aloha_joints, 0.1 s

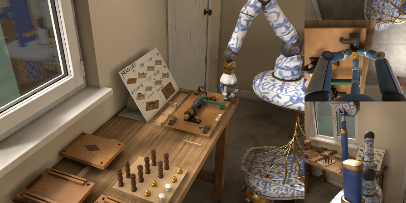R joints -29 28 8 131 -10 22 -104, 337 202 39, 0 0 -100, -86 51 0, 18, tips 0 -17 144, 14 6 145, -16 10 145. Torso joints 518. Base. Camera -66 1803 893, 43 -77 -47, -88 -46 -5
[-0.508, 0.493, 0.138, 2.278, -0.182, 0.376, -1.809, 0.13, 0.000, -0.017, 0.144, 0.014, 0.006, 0.145, -0.016, 0.010, 0.145, 0.518, 0.000, 0.000, 0.000]

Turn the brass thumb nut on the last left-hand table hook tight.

[-0.628, 0.489, 0.007, 2.274, -0.017, 0.376, -1.487, 0.02, 0.000, -0.002, 0.136, -0.010, -0.004, 0.129, 0.007, -0.004, 0.130, 0.519, 0.000, 0.000, 0.000]
